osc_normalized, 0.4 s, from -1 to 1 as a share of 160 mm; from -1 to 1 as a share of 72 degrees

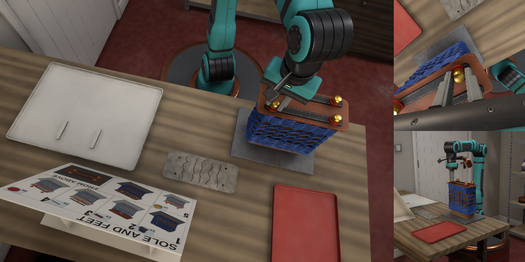R 484 106 271, 0 0 -100, -47 -88 0, 21. Base. Camera 823 -96 826, -41 2 -91, -6 100 5

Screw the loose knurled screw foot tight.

[0.001, -0.003, -0.001, -0.001, 0.001, -0.665, 1.00, 0.000, 0.000, 0.000]
